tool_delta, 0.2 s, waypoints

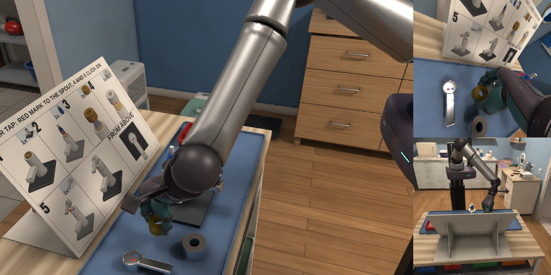R -96 545 500, 0 100 0, -62 0 79, 33, tips 15 22 124, 24 70 125, 6 71 125, -9 40 59, -21 40 54. Base. Camera 614, 0 56 83, 100 0 0

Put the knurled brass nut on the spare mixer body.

R489509427500500457486t502520495i498490498m500490497r500501498l500500499 B500500500
